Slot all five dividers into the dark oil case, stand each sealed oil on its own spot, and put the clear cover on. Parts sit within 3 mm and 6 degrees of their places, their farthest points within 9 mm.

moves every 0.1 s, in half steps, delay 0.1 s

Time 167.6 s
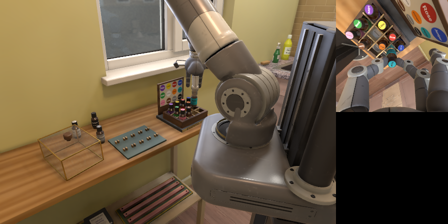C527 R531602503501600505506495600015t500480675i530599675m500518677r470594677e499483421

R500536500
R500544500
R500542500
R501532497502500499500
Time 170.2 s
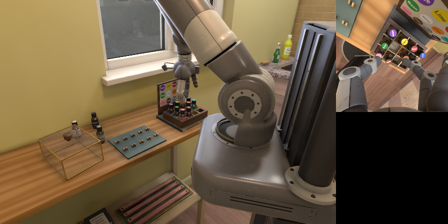C527 R515602484502600505533494594053t500461675i530624658m500537678r470624658e490479403

R409500445498534501500
R407502453498534501500
R406502458498532501500i500501499
R404500459498532501500
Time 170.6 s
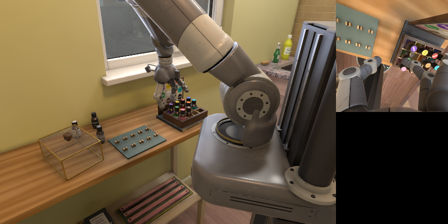C527 R497602474503600505554494584053t500461675i530624658m500537678r470625657e479483387

R405500461500534500500
R405502461500534500500
R403502462498532501500e463544445
R406500463498532501500
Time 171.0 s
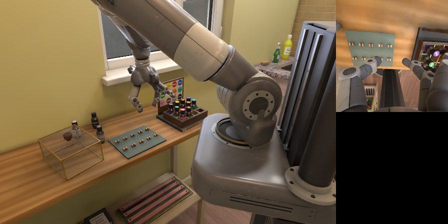C527 R473602464505600503576494565053t500461675i530623658m500537678r470625657e470491373

R405500461500534500500
R405500461501534502500
R405502461499532503500
R406502463498532501500
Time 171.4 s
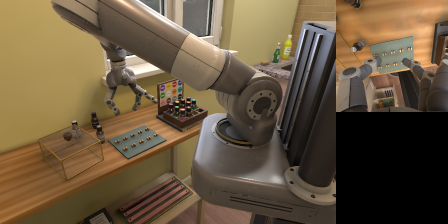C527 R452602455505600503590494542053t500461675i530623658m500537678r470625657e464501362

R406506463500532500500
R411516464501530502500
R425528468499524503500
R452534482498514501500e484542493
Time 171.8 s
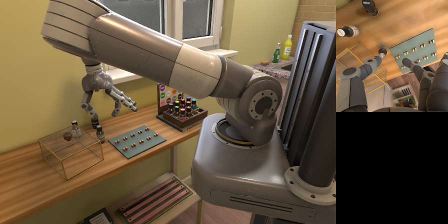C527 R431604447506600502598494520053t500461675i530623658m500537678r470625657e459511356

R480532493e488532495
R493520497499502503500e495514499
hold
hold
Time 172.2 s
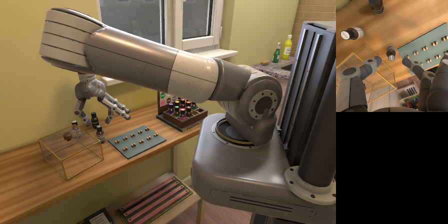C527 R427610445505600500599494515053t500461675i530623658m500537678r470625657e456518355

R501498502
hold
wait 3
R501498502
hold
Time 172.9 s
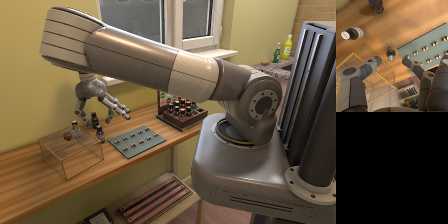C527 R427610445505600501599495515053t500461675i530623658m500537678r470625657e456518355

hold
hold
R499516498t500508500m500492500
R499532498t500511500m500489500
R500538500t500511500m500489500
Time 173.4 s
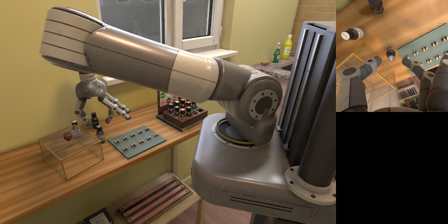C527 R427610445505600501599495515052t500461675i530623658m500537678r470625657e456518355

R500532500t500511500m500489500
R502518499t500511500m500489500
Rt500505500m500497500
Rt500505499i500500499m500493498r500498501
